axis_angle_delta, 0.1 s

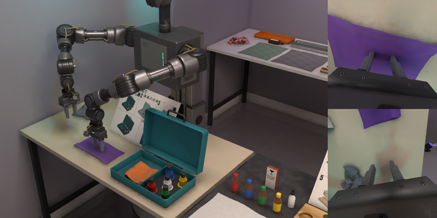R 515 -281 122, 0 0 -100, 99 12 0, 40. L 508 -34 14, 1 0 -100, 12 -99 0, 46. Base. Camera 1457 1595 1230, -58 -67 -47, -75 66 -2

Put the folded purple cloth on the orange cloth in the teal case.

right position: 0.0 0.0 0.0
left position: -0.1 -0.1 -0.2; gripper: 3.6
base: 0.0 0.0 0.0
